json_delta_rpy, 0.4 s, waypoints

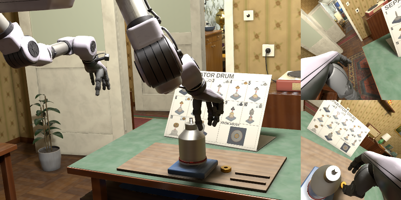R 302 -433 174, -1 -1 -100, 85 -53 0, 43, tips 15 18 124, 23 76 126, 5 76 126, -11 40 65, -27 38 59. L 635 25 223, 0 0 -100, -100 0 0, 96, tips 15 12 123, 26 -105 124, 5 -106 125, -16 -106 122, -40 -102 103. Base. Camera -1055 -567 575, 95 22 -22, 21 -98 -6

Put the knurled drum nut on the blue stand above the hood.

{"right": {"position": {"x": 4.6, "y": -57.1, "z": -117.5}, "rotation": {"roll": 0.9, "pitch": 0.0, "yaw": 23.1}, "grip": 0.46, "thumb": {"thumb_x": 0.2, "thumb_y": 0.1, "thumb_z": 0.0}, "index": {"index_x": -0.5, "index_y": 0.2, "index_z": 0.0}, "middle": {"middle_x": 0.0, "middle_y": 0.5, "middle_z": 0.3}, "ring": {"ring_x": -0.2, "ring_y": -0.3, "ring_z": -0.4}, "little": {"little_x": -0.1, "little_y": 0.0, "little_z": 0.3}}, "left": {"position": {"x": 0.2, "y": 0.4, "z": 0.1}}}
